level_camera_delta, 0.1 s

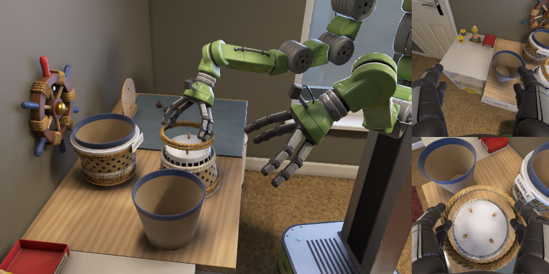R -54 606 1023, -37 77 -52, -82 -1 58, 121, tips 18 -69 146, 18 68 146, -18 65 147, -18 -65 147. L 123 437 649, -78 62 -10, -13 0 99, 126, tips 18 74 147, 18 -74 147, -18 -74 147, -18 74 147. Base. Camera 1613, 1 53 85, 100 -2 0

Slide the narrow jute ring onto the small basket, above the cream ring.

R501506500500500499499t500500500i500500500m500523490r500476490 L500500500 B500500500
